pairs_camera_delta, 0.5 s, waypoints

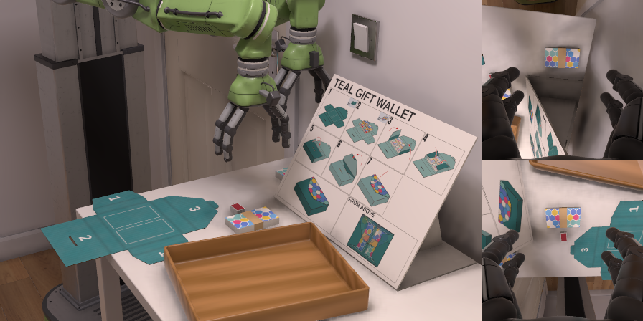R 23 -30 1473, 0 91 41, -87 20 -45, 115, tips 18 -66 147, 18 65 147, -18 65 147, -18 -65 147. L 136 -125 1685, 1 91 41, 83 -23 50, 115, tips 18 66 147, 18 -65 147, -18 -65 147, -18 65 147. Base. Camera 747, -1 -91 -41

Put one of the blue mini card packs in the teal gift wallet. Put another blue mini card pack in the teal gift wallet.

R: position x=+0 y=+112 z=+49 grip=+1 thumb thumb_x=+0 thumb_y=+1 thumb_z=+0 index index_x=+0 index_y=+0 index_z=+0 middle middle_x=+0 middle_y=+0 middle_z=+0 ring ring_x=+0 ring_y=+0 ring_z=+0 | L: position x=+0 y=+112 z=+49 rotation rx=-0.1 ry=-0.2 rz=-0.1 grip=-1 thumb thumb_x=+0 thumb_y=-1 thumb_z=+0 index index_x=+0 index_y=+0 index_z=+0 middle middle_x=+0 middle_y=+0 middle_z=+0 ring ring_x=+0 ring_y=+0 ring_z=+0 | base forward=+0 left=+0 turn_left=+0.0
